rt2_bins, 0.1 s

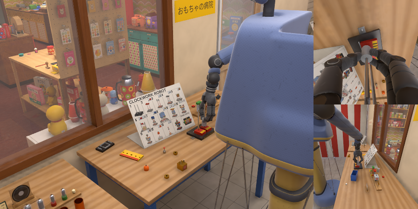R 531 -358 92, 8 22 -97, -91 42 1, 18, tips 0 -21 176, 15 19 177, -15 20 178. Base. Camera -388 1111 1000, 60 -67 -42, -76 -65 -5

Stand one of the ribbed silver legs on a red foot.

0 128 128 126 128 128 128 250 128 128 128 128 128 128 128 128 128 128 128 128
